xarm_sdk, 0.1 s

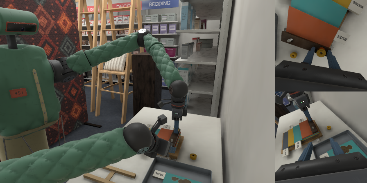R 830 210 129, -3 81 -59, 100 3 -1, 57. L 756 445 78, 0 0 -100, -43 90 0, 41. Camera 1125 -296 530, -61 73 -30, 77 64 -1
right.set_servo_cartesian([829.7, 210.4, 128.7, -179.5, -54.0, 91.3])
right.set_gripper_position(441)
left.set_servo_cartesian([755.7, 445.3, 78.5, 179.8, -0.1, -154.5])
left.set_gripper_position(317)

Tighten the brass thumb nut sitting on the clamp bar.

right.set_servo_cartesian([829.7, 210.7, 129.0, -179.5, -54.0, 91.3])
left.set_servo_cartesian([755.8, 445.8, 78.8, 179.9, -0.1, -127.2])
